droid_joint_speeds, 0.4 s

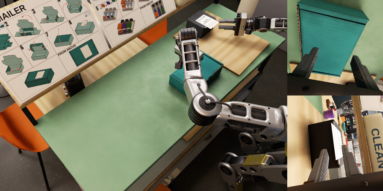R joints 28 66 -44 101 33 1 124, 568 -284 91, 88 45 -15, 14 6 99, 26. L joints 92 34 -84 83 102 -83 -45, 513 108 136, 2 -31 -95, 100 -6 4, 62. Torso joints 384. Base. Camera 183 797 925, 38 -44 -81, -76 -65 0

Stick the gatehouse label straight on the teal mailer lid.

[0.18, -0.12, -0.16, -0.13, -0.01, 0.00, -0.02, 0.76, 0.00, 0.00, 0.00, 0.00, 0.00, 0.00, 0.00, 0.44, 0.000, 0.000, 0.000, 0.000]
